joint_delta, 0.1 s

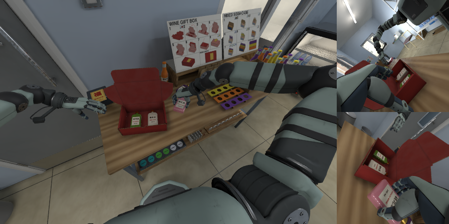R joints 137 52 41 111 32 -17 -78, 493 -199 920, 1 0 -100, 61 79 1, 52, tips 14 8 105, 18 72 105, 3 72 105, -10 72 102. L joints 122 45 40 75 5 -75 -108, 516 215 956, -5 -34 -94, 16 92 -35, 81, tips 13 11 103, 18 -89 104, 3 -90 105, -10 -90 102. Torso joints 641. Base. Camera 126 -22 1368, 59 -17 -79, -28 -96 0

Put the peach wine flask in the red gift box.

R458405542484452475512485t498515499i500492500m500495500r500498500 L500500500501500500500500t500500500i500500500m500500500r500500500 B500500500
